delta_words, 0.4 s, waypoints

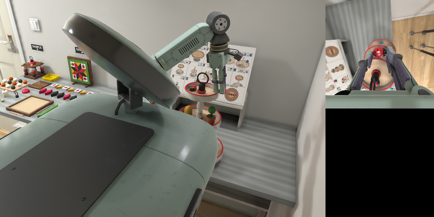R 236 420 933, 17 98 1, -52 10 -85, 35. Base. Camera 816, 1 49 87, 100 -1 0

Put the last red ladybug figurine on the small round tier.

R left 32 away 34 cw 12 tipleft 1 close 4 B500500500
